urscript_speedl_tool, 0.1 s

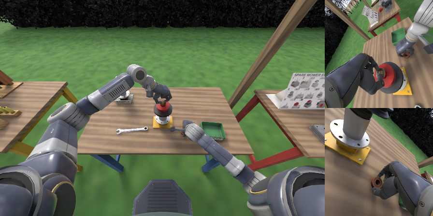R 145 657 343, 0 100 0, 11 0 99, 21, tips 15 21 124, 15 69 125, 6 44 69, -10 40 62, -21 39 56. L 3 464 428, 0 100 0, -95 0 -33, 5, tips 18 -33 107, 18 -60 109, 6 -45 63, -10 -43 56, -22 -42 51. Base. Head 0 50. Camera 1473, 0 77 64, 100 0 0

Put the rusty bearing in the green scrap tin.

speedl(in_tool([0.000, 0.000, 0.000, 0.00, 0.00, 0.00]), a=5) # right
rq_move(240) # right
set_thumb([0.000, 0.000, 0.000]) # right
set_index([0.000, 0.000, 0.000]) # right
set_middle([0.000, 0.000, -0.012]) # right
set_ring([0.000, -0.001, -0.009]) # right
set_little([0.000, 0.000, 0.000]) # right
speedl(in_tool([0.000, -0.004, 0.000, 0.01, -0.03, 0.67]), a=5) # left
rq_move(255) # left
set_thumb([0.000, 0.000, 0.000]) # left
set_index([0.000, 0.000, 0.000]) # left
set_middle([0.000, 0.000, 0.000]) # left
set_ring([0.000, 0.000, 0.000]) # left
set_little([0.000, 0.000, 0.000]) # left
set_base([0.000, 0.000, 0.00])
set_head([0.00, 0.00])
